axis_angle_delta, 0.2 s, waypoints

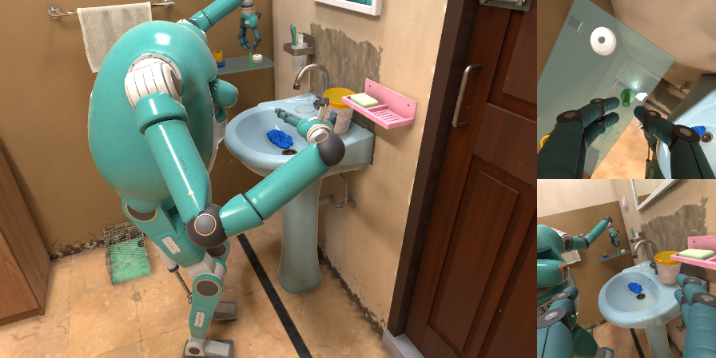R 387 -102 1023, -13 99 -7, 97 11 -21, 126, tips 0 -75 146, 12 74 147, -12 74 147. L 198 718 1017, 1 13 -99, 79 -61 -7, 19, tips 0 19 145, 12 -17 146, -12 -17 147. Base. Camera 310 -1084 1434, -3 85 -53, 100 1 -4

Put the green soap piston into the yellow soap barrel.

right position: 0.0 0.0 0.0
left position: 0.0 -0.1 -1.1; rotation: 0.77 -0.64 0.00 2.2; gripper: 1.9; thumb: 0.0 0.0 0.1; index: 0.0 0.1 0.0; middle: 0.0 0.1 0.0
